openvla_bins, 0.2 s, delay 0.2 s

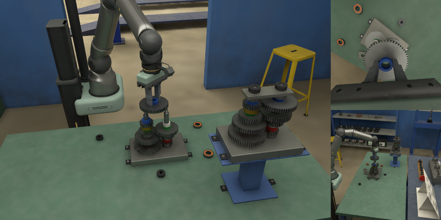R -44 -37 1041, 2 84 55, -65 43 -63, 32. Base. Camera 797, -2 -84 -55

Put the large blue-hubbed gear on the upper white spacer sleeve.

138 129 130 128 128 128 51 128 128 128
